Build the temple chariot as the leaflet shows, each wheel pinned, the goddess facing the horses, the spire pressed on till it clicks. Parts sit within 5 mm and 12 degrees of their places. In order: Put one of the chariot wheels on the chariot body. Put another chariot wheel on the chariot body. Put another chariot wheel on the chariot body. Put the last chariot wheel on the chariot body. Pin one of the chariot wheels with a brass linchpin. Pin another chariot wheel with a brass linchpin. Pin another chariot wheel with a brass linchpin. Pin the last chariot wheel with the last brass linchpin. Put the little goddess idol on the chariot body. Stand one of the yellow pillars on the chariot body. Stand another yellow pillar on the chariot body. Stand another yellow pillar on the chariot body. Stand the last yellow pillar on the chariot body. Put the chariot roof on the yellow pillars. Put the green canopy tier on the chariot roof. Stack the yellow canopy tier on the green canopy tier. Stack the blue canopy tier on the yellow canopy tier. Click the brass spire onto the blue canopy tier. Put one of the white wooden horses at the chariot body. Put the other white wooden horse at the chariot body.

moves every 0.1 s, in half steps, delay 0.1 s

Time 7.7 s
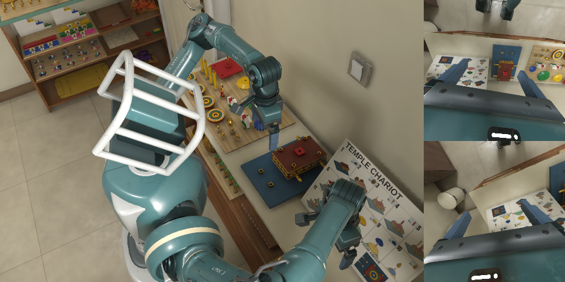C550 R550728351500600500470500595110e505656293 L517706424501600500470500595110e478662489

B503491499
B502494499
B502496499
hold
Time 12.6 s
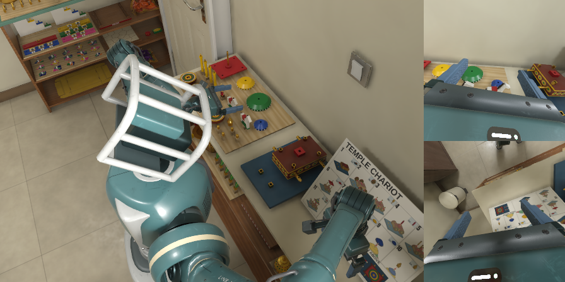C550 R553728347500600500470500595110e508656289 L496766530591518537536508407110e405694513

L429474550495480489500
L440474538495486491500
L452478528498490492500
L464482521498492494500
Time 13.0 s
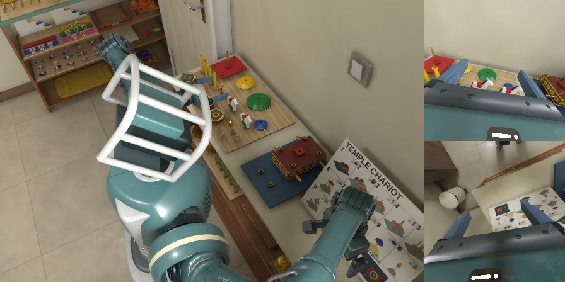C550 R553728347500600500470500595110e508656289 L481760540587512548548502412110e401686509

L477490513499494496500
L487494506
hold
hold
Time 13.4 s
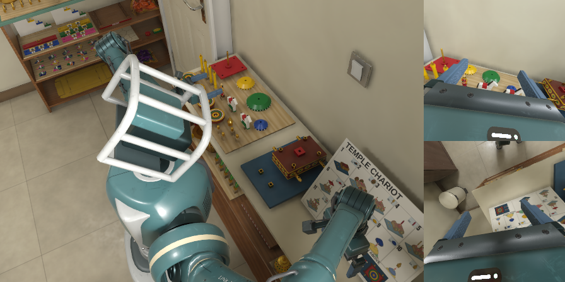C550 R553728347500600500470500595110e508656289 L476758543585510551551500414110e399683508

hold
L502524499
L502554501500498500479
L501586502
L499606502
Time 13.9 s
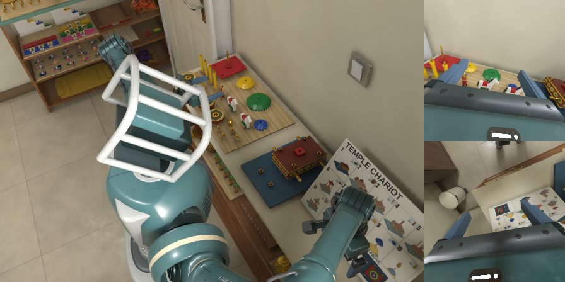C550 R553728347500600500470500595110e508656289 L476763543585511551552500414108e401688510

L501612502
L500606500
L500586500
L500562500
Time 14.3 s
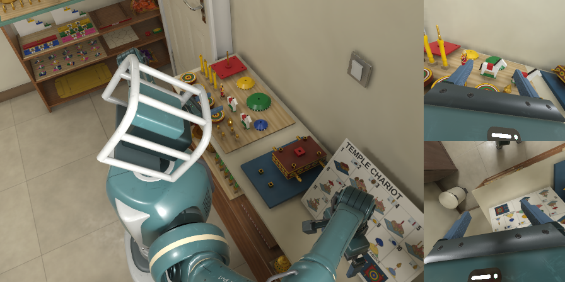C550 R553728347500600500470500595110e508656289 L477786543585510551551500414089e410708516

L498538501
L498522501
L500508500
hold
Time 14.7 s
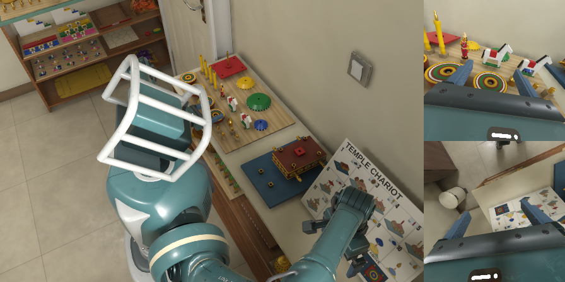C550 R553728347500600500470500595110e508656289 L476796543585510551551500414089e414716517

L500500500
hold
L498502501
L493518498500498500500
L489534497
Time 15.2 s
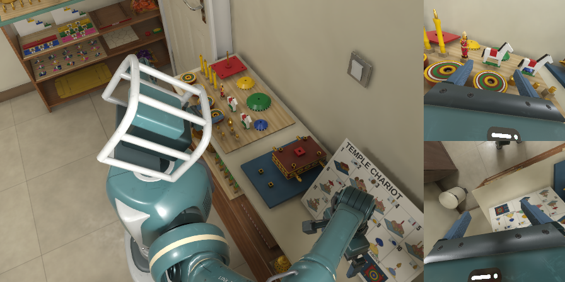C550 R553728347500600500470500595110e508656289 L476796543585510551551500414089e414717517

L491540496
L496538499502500499500
L500528500
L500518500
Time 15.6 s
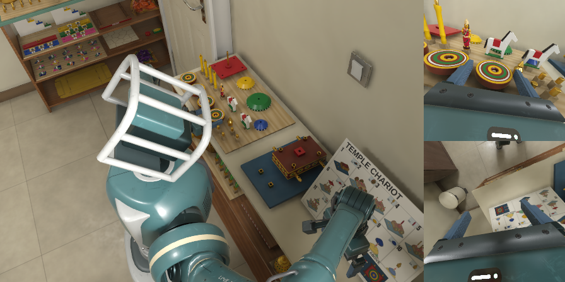C550 R553728347500600500470500595110e508656289 L475804542585510552552501415089e417724516

hold
L500502500
L500500500500500500481
hold
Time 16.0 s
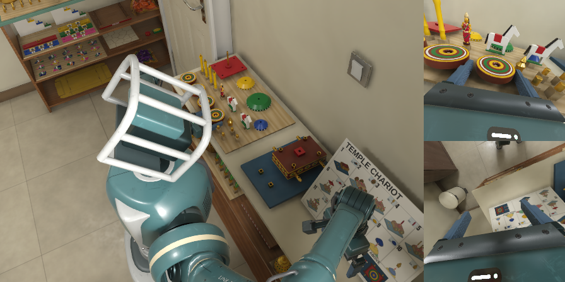C550 R553728347500600500470500595110e508656289 L475807542585510552552501415089e418726516

hold
hold
hold
hold
L500478500
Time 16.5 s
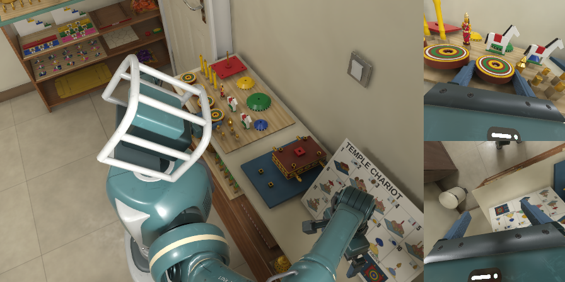C550 R553728347500600500470500595110e508656289 L475807542585510552552501415079e418726516

L502452499
L508430498
L519416493
L537408483
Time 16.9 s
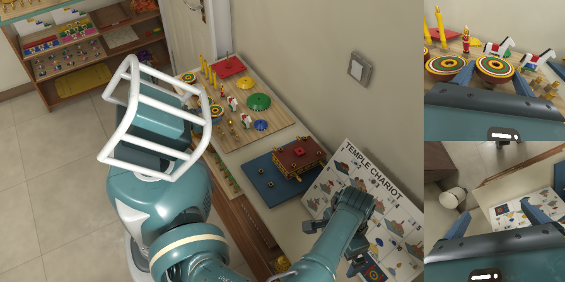C550 R553728347500600500470500595110e508656290 L475798542585510552552501415079e415718517

L556402471
L572408461
L584418451
L590434443496500499500
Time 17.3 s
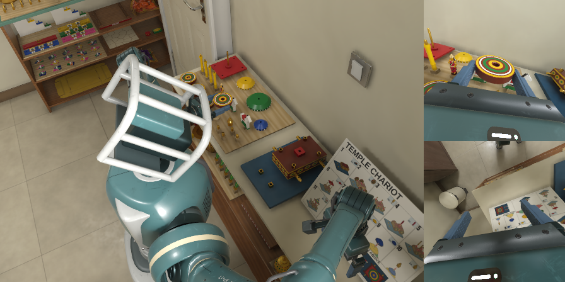C550 R553728347500600500470500595110e508656290 L487777536584510553553501415079e409703516

L592446436488494501500
L587460435476484505500
L583472434463476511500
L576482432456470513500
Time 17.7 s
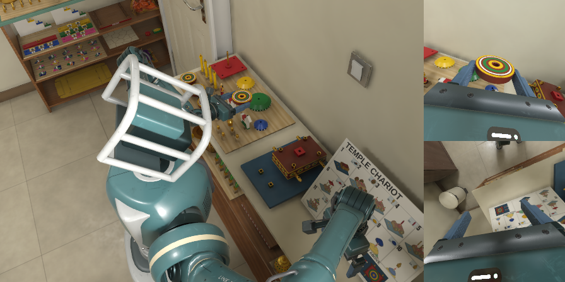C550 R553728347500600500470500595110e508656290 L506765524581516557558494419079e411706516

L569492430454470513500e589566512
L564500427454470513500e610564506
L561502424452468514500e625562493
L560508420452468514500
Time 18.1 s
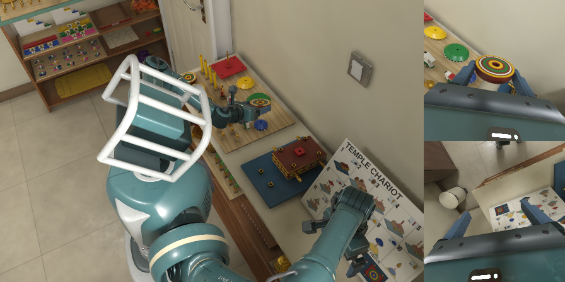C550 R553728347500600500470500595110e508656290 L522762509564544563576476440079e429719519

L560510418452468514500
L556514413452468514500
L553518410452468514500
L551522408454470513500
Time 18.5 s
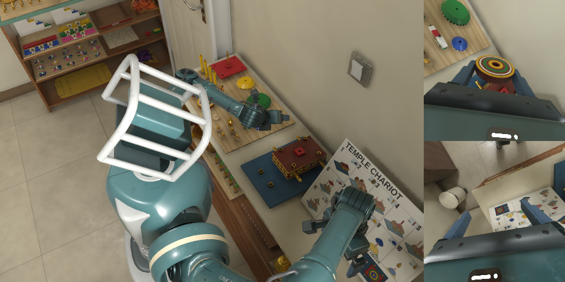C550 R553728347500600500470500595110e508656290 L535764491543571556590468471079e457731512

L548524405452470514500
L545528404452468514500e578518440
L542532400452468514500e570498448
L537538404456470513500e556496455
